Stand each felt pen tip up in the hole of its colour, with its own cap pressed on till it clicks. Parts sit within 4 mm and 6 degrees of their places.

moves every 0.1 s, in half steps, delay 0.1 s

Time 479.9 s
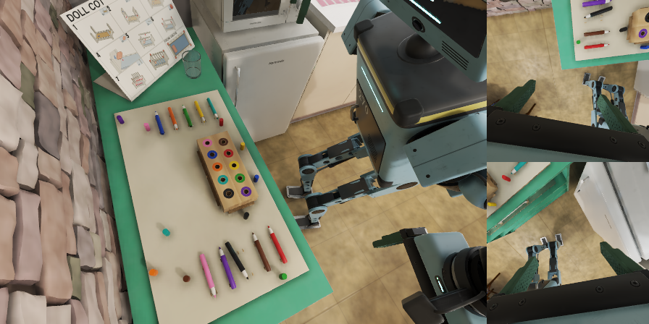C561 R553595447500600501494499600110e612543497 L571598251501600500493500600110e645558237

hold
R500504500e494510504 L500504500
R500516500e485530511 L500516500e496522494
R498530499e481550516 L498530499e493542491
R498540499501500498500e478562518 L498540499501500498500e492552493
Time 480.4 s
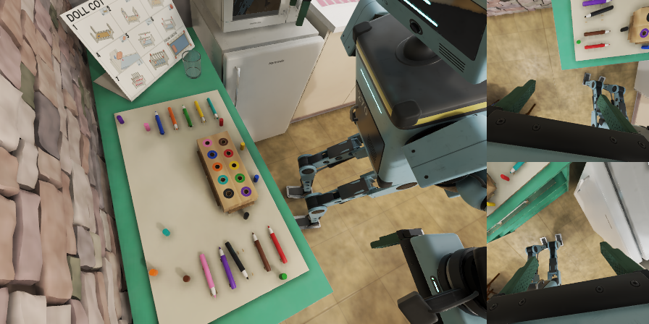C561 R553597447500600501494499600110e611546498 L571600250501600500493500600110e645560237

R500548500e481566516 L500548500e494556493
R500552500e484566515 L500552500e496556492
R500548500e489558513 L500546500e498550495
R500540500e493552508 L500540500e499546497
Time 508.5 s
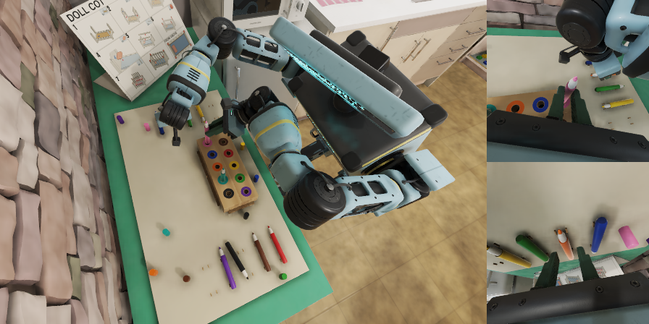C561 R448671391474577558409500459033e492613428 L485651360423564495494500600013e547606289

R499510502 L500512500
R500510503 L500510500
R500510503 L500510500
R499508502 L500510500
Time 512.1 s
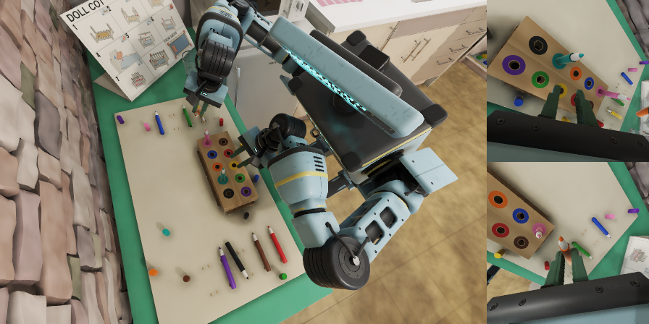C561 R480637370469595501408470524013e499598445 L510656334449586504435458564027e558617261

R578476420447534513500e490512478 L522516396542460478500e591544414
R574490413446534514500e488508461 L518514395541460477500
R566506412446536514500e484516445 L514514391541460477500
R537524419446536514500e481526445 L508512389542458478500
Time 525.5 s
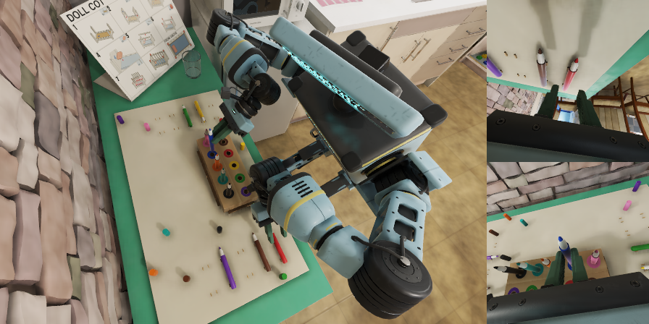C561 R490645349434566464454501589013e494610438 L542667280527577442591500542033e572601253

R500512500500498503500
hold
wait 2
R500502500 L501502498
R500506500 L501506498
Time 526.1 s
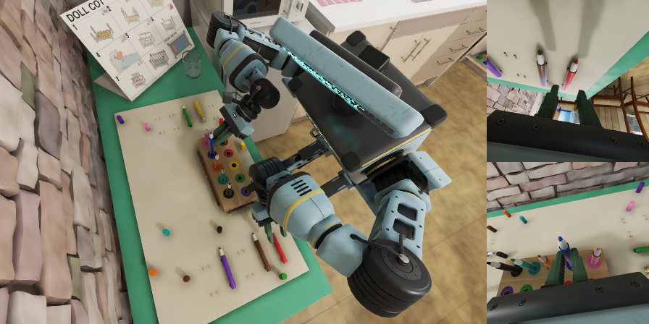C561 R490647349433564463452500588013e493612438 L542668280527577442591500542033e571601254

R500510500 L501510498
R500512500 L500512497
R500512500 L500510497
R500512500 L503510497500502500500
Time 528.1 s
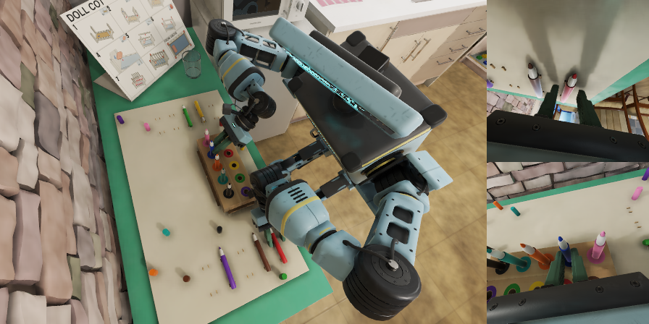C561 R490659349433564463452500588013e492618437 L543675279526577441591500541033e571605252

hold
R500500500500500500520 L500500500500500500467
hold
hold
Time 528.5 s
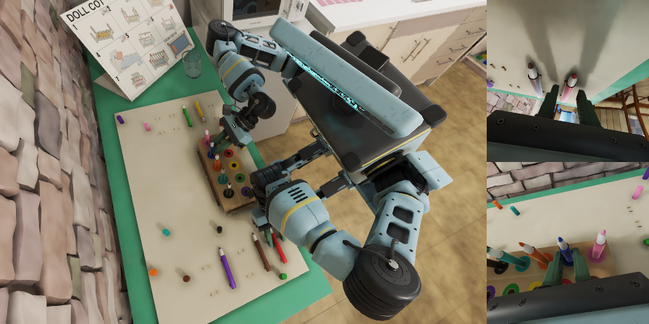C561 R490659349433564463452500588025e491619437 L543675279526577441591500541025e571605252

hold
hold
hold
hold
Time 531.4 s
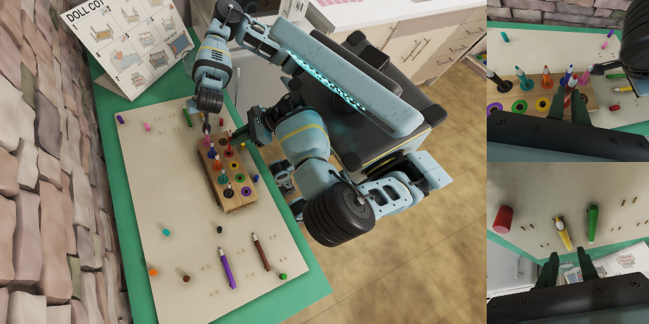C561 R473665402475577559408500461033e496606444 L504648351424565491489501599013e554598279

R500502500502500501500
hold
R500500500500500500500
R500500500
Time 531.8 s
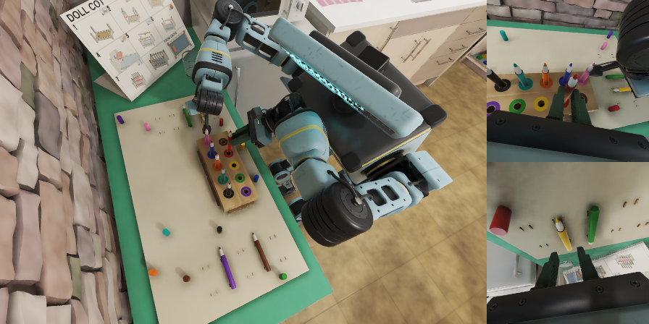C561 R473665402474576559408500460033e496606443 L504648351424564492489500599013e554599280

R500504500 L498506499
R502510501 L498510499
R500512503500498500500 L497512500
R500510503 L499510502
R500510503 L500510500
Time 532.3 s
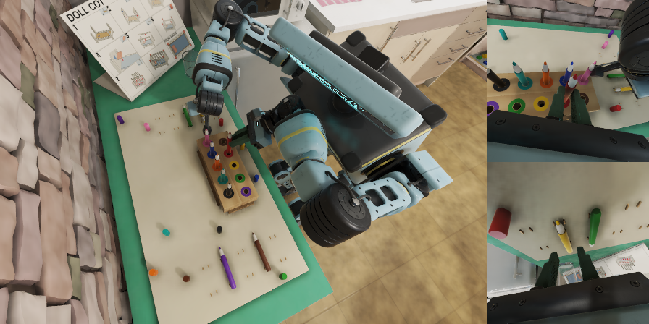C561 R473667402474576559408500460033e496607444 L504650351424564492489500599013e553600280

R500510503 L500510500
R499512502 L500512500
R499512502 L500512500
R499510502 L500512500
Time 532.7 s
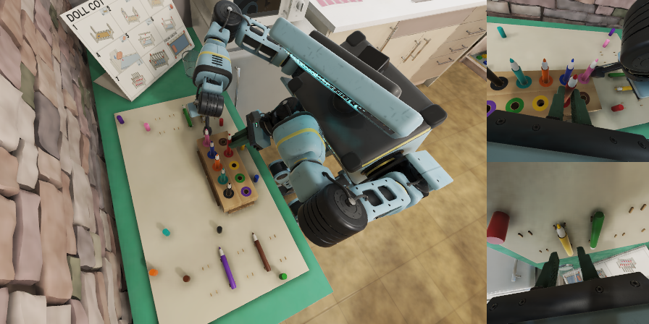C561 R473669402474576559409500460033e495608444 L504652351424564492489500599013e552601280

R500510503 L500512500
R500510503 L500510500
R499512502 L500510500
R500512500 L500510500
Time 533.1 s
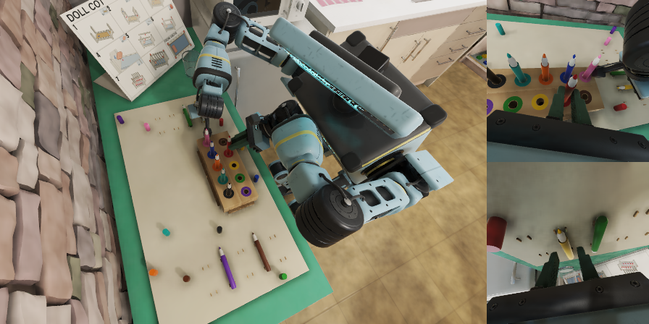C561 R473672403474576559409500460033e495609444 L504655351424564492489500599013e552603280

R500510500 L500512500
R499510502 L500512500
R499510502 L500512500
L500510500
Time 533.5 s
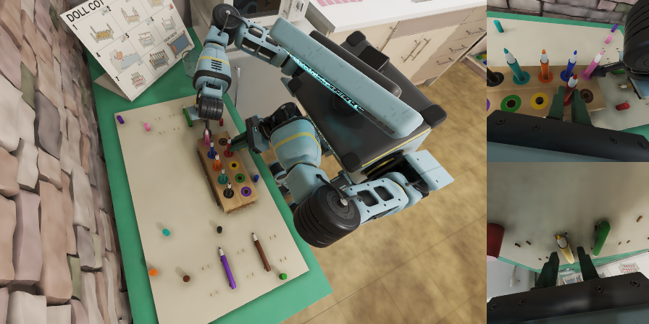C561 R473674403474576559409500459033e495610444 L504657351424564492489500599013e551604280

L500510500
L500510500
R500500500 L500510500
hold
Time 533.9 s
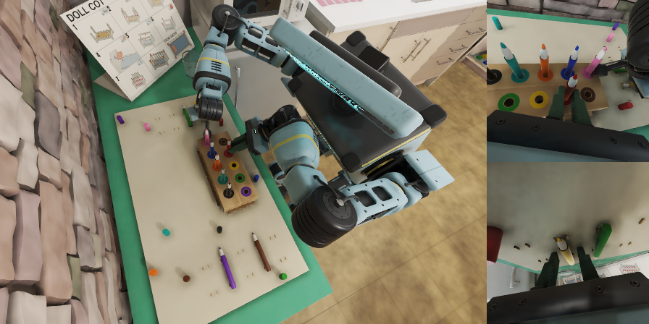C561 R473675403474576559409500460033e494611444 L504660351424564492489500599013e550606280

hold
R500500500500500500467 L500502500500498500520
hold
L500502500500500500500
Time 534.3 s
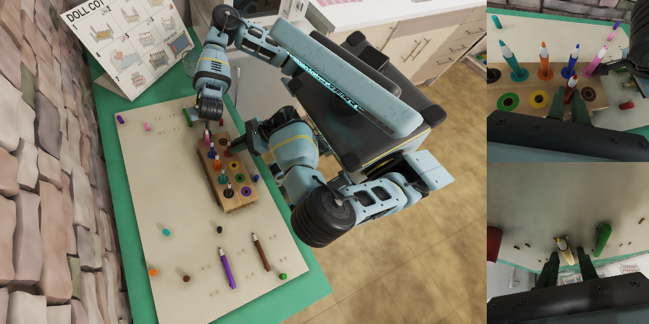C561 R473675403474576559409500460025e494611444 L504660351424564491489500599013e550606281

hold
hold
hold
hold
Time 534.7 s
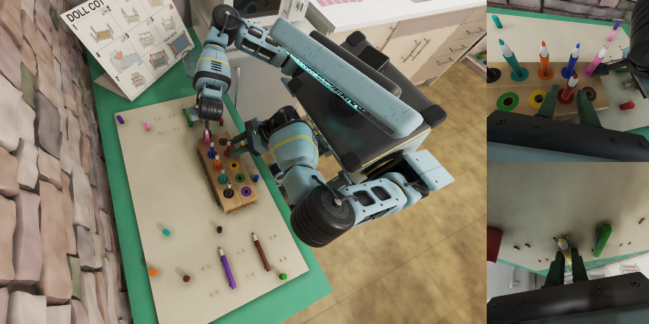C561 R473675403474576559409500460013e494611444 L504661351424564491489500599033e550606281

R500494500497500500500 L503494500
R500486500 L508486499
R504474498490506502500 L520476501498502499500
R509460492483512504500e511478517 L533464504497504495500e513468500
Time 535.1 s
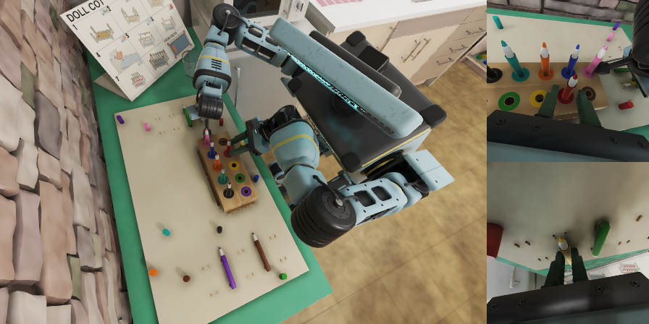C561 R473673403474577558409499460013e495610445 L504659351424564491489500599033e550606280

R522450480474516506500e514472520 L549464504492508488500e517460499
R538444464465522510500 L564474499485516477500
R554446449457530511500 L565492479480524465500
R563450438450534513500 L559508455475530455500
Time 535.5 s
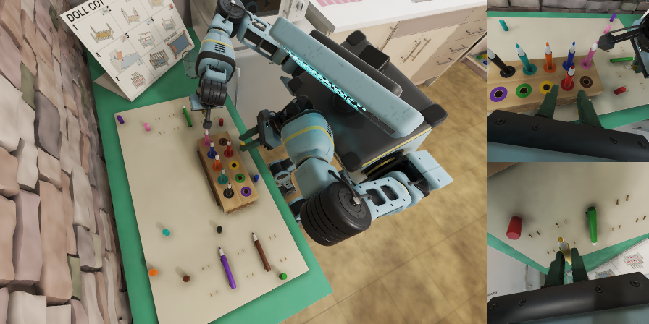C561 R478663399475586545405487472013e498605449 L515652351430571492496507600033e554599279

R568452432447534513500e516474516 L548518431472534450500
R571452432447534513500e514476512 L538522409470534449500
R571456429447534513500e504492501 L529522394470534449500
R567462423447534513500e492508488 L526520389470536449500
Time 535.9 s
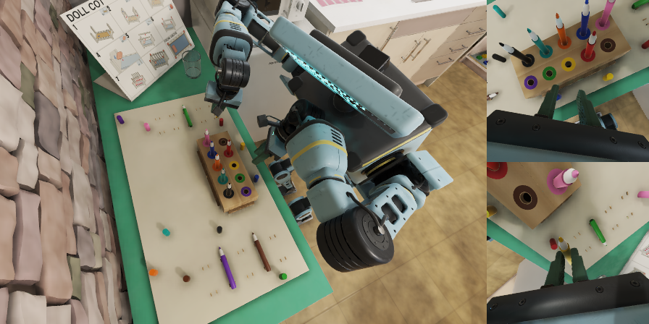C561 R492652384474595516404473505013e501600452 L526655337457590490525523594033e561600266

R563472417447534513500e483514470 L520518386469536447500
R559482411446536514500e480512452 L513516385469534447500
R555490407444536513500e485500440 L506514387469534450500
R552492405444534513500 L502514386469536450500e510510485
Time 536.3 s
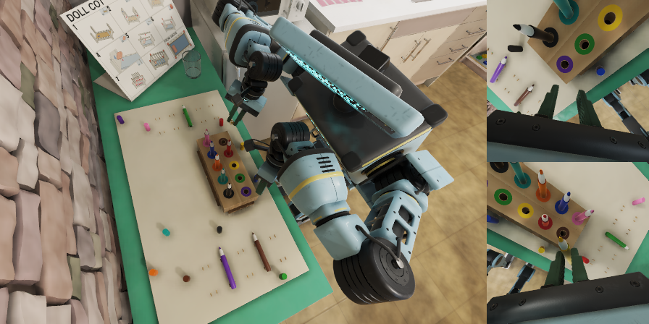C561 R505646369466593489411472536013e498602446 L530659315486597478555526579033e568604255

R535496409446534514500 L499514387469534450500e506492500
R510498414446534514500 L495512388469534450500e505472510
R487502432451530511500 L495512401471530457500e500476513
R472508453461524509500 L493516421477526465500e497476516
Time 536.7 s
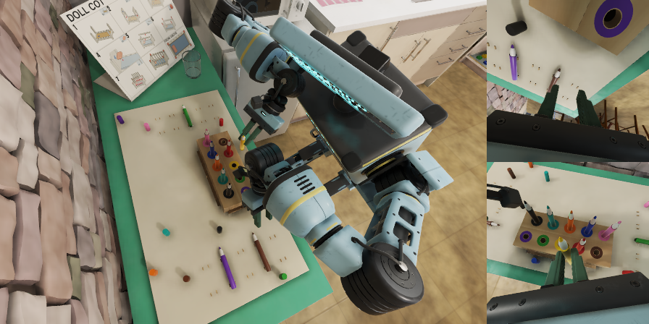C561 R514644347448576462430487570013e497599430 L531662288517588455584511554033e570603254

R472512471475516508500 L494518445484518476500e496482515
R482514487488510505500 L496514471491508489500
R493510496 L499510489495504496500
R498504499497502500500
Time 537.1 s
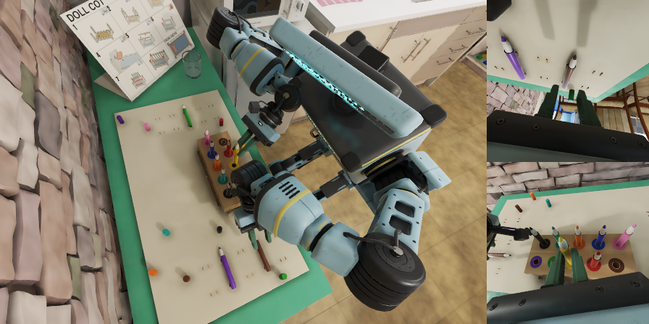C561 R509646339439565455440499580013e495602424 L530665275526577442591500541033e569600256

hold
hold
hold
R499506502 L500506500
R499510502 L500510497
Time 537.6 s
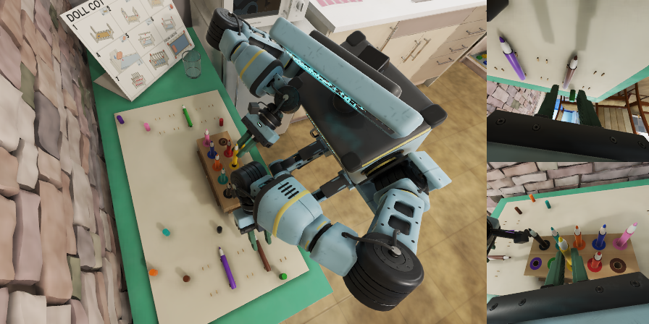C561 R509647339438564455441500581013e495603424 L530666275526577441591500541033e569600256

R500510500 L500512497
R500510500 L500510497
R500510500 L500510497500498500500
R500510500 L500510497
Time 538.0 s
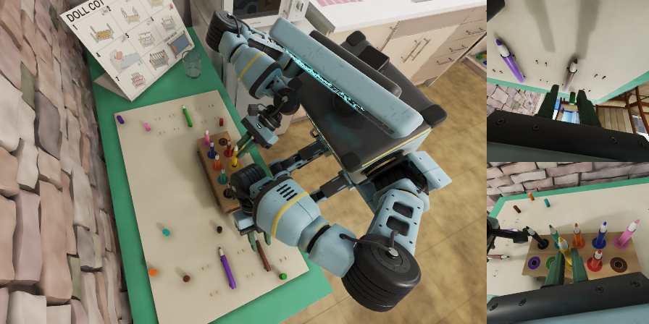C561 R509649339438564455441500581013e495604424 L530668274526577441591500541033e569602256

R500510500 L501512498
R500510500 L501512498
R500510500 L501510498
R500512500 L500510497
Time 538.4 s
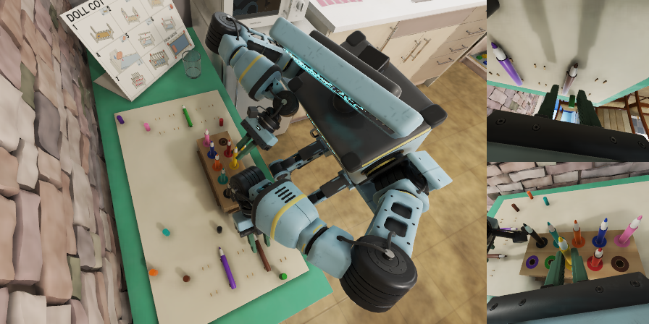C561 R509651339438564455441500581013e494606423 L530670274527577442591500541033e568603255

R500512500 L501512496
R500510500 L503512497
R500510500 L501510498
R500510500 L501510498
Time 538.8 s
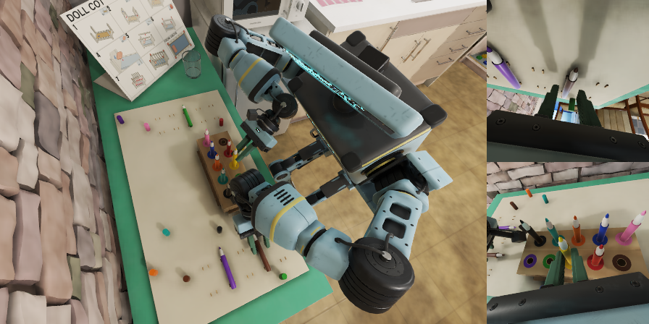C561 R509654339438564455441500581013e494607423 L530673273527577442591500541033e568604255

R500510500 L500510497
R500510500 L500510497
R500510500
R500510500
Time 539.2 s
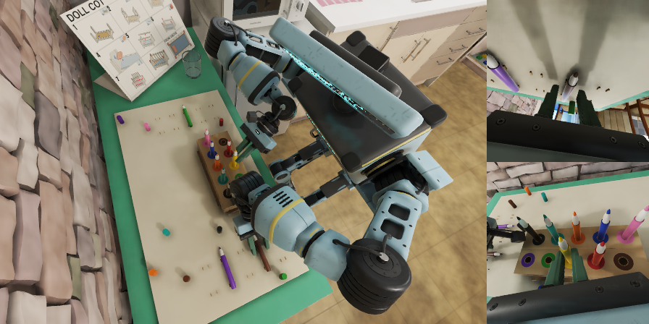C561 R509656339438564455441500581013e493609422 L531675273527577441591500541033e568606255

R502510501
R500510500
R500510500
R500510500
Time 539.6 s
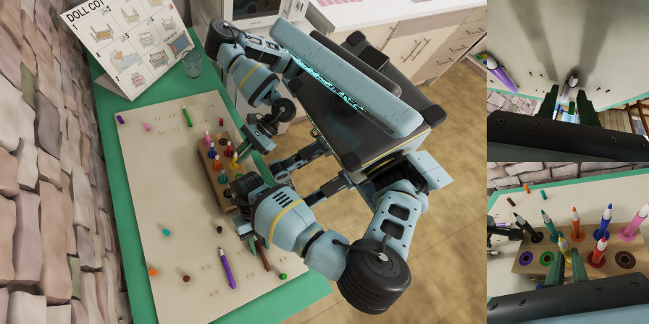C561 R509658339438564455441500581013e493610422 L531675273527577441591500541033e568606254

hold
hold
R500502500500500500520 L500500500500500500467
hold
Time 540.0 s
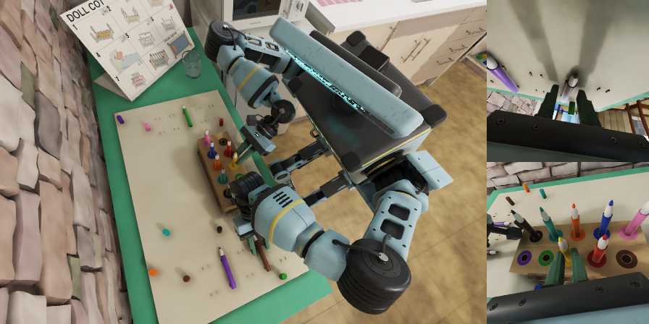C561 R509659339438564455441500581013e493611421 L531675273527577441591500541033e568606255

hold
hold
hold
hold
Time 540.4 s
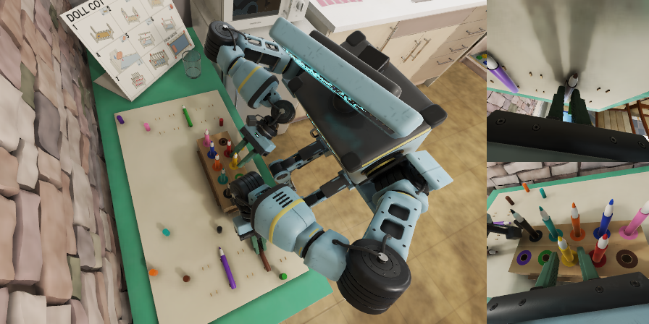C561 R509660339438564455441500581033e493611421 L531675273527577441591500541013e568606255

R500498500 L502498501
R503492503500502497500e502488504 L502490501
R508482509500504494500 L500478503500500503500
R516472519498508490500 L499458510503496505500e512474502
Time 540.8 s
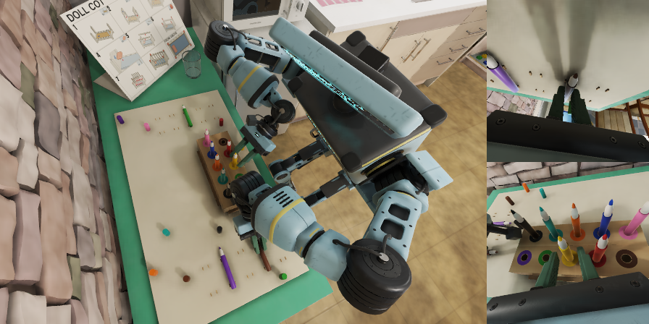C561 R509659340438565455441501581033e493610421 L531674273527577441591500541013e568605255

R518466531496514483500 L501442524507492511500e515466504
R514468554492522472500 L500434550513486522500e519460506
R508476577491530464500 L501434574518480531500
R493488591489536457500 L500434597525472539500
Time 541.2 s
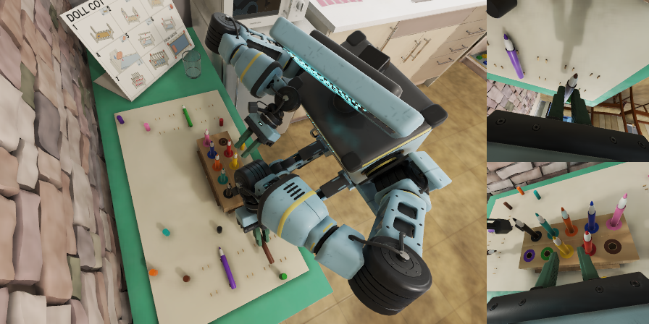C561 R513652347443571459451511586033e494607428 L531663279522582447588506547013e572598255

R478500597488538453500e516532636 L498436608528468544500
R463506597487540450500e531540646 L494436615531468547500e509474511
R451504592487540450500 L490438620531468550500e492498509
R436504585487540450500 L485452621531466550500e479506516
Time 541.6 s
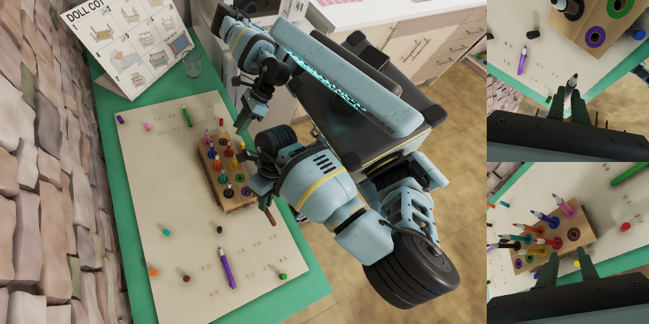C561 R508651368460585465485531594033e497613456 L530649302502595468570522568013e575591257

R426504581489542448500 L475468620532466548500e463512529
R426504579489542448500 L464480627532468548500e447520541
R427502577487540450500 L456490630531468550500e442514559
R428502576488540453500 L449498625531466550500e438520571
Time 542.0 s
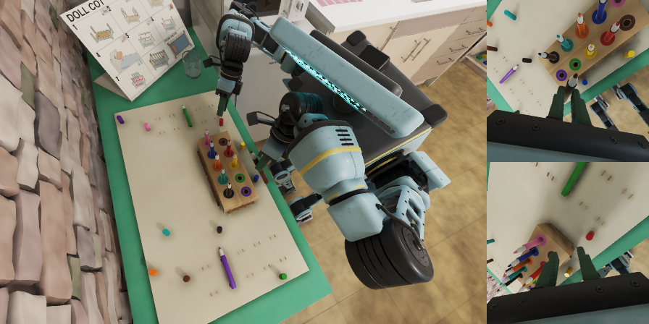C561 R493652386484592465528538588033e509622478 L524641329471595486541525587013e567593264

R428502573488540453500 L446502617531468550500e442520574
R427504561489540451500 L435508599531468550500
R427512549489540451500 L426518579529470546500
R428526523488538453500 L425530555523476538500
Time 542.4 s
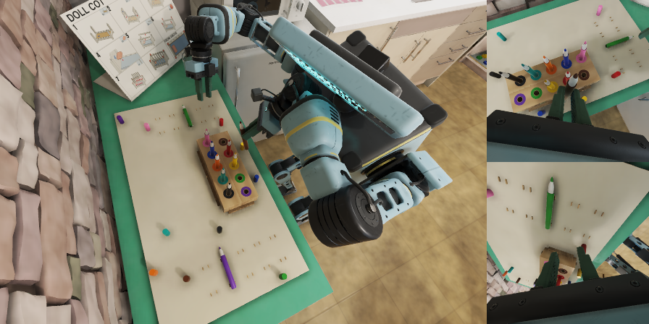C561 R477652401508590457565528571033e514627485 L512641354440580495510514599013e555596280

R432540500488536456500 L436536532517482530500
R442546482491532461500 L459530515510488519500
R456546478493526471500 L482520503505494510500
R475534484496516483500 L494510500
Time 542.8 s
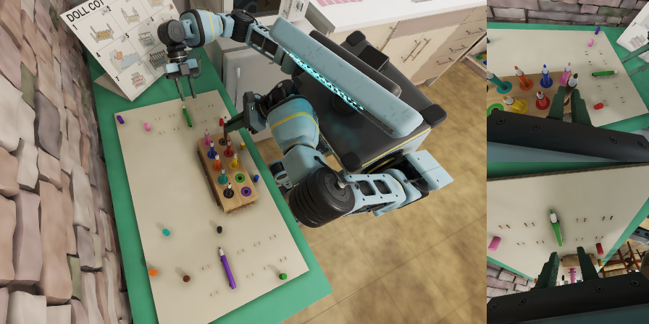C561 R462659403524580445587507548033e509630480 L500647363424565495494501600013e549602289

R491520492498508493500 L498504499
R497510497
hold
R500500500500500500500
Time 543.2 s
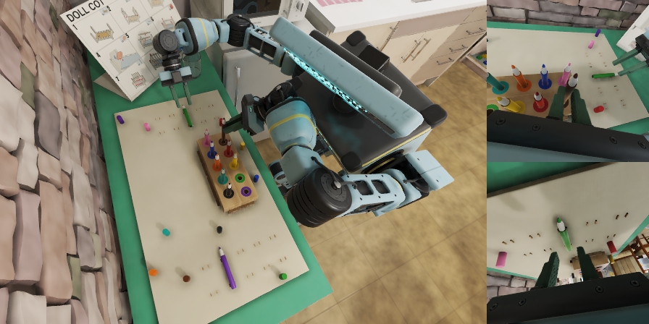C561 R459665401526577441591500541033e507633477 L499648363423564495493500600013e548603289

hold
R500500500 L500502500
R501504498 L500506500
R501508498 L500508500e500498503
R501510498 L500510500e500498503
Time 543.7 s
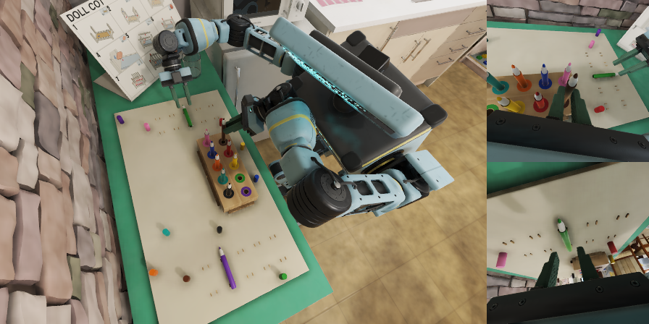C561 R459665401526577441591500541033e507633477 L499649362423564495493500600013e548603289

R500510497 L500510500
R500512497 L498510499
R501512496 L498510499
R503510497500502500500 L500510500
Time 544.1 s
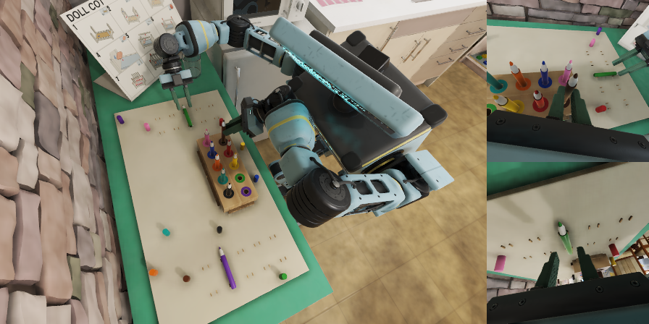C561 R459667400526577441591500541033e507633477 L499651362423564495493500600013e548604289

R501510498 L502510501
R501510498 L500510500
R501510496 L500510500
R503510497 L500510500
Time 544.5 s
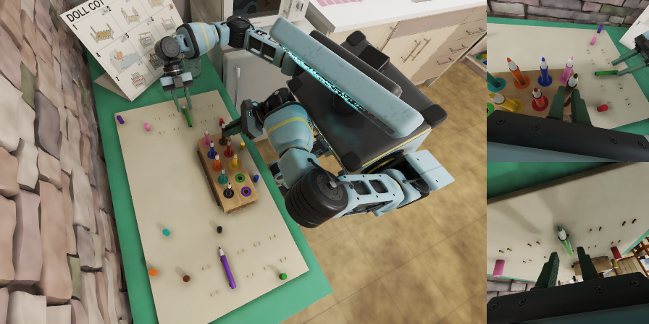C561 R459670400526577441592500540033e507634478 L499653362423564495493500600013e548605289

R501510498 L500510500
R501510498e498496499 L500510500
R501512496 L500510500
R501510496 L501510498
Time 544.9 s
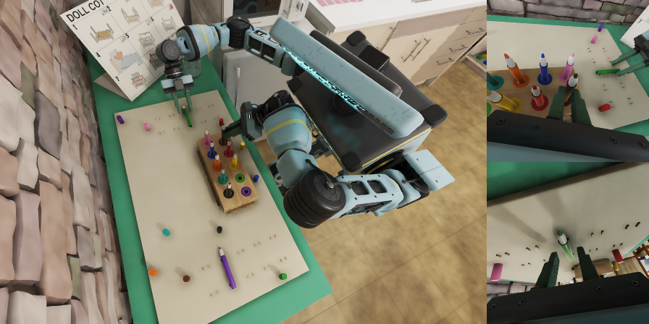C561 R460672399526577441592500540033e507634478 L499655362423564495493500600013e547606289

R501510498 L500512500
L498510499
L498510499
L500510500
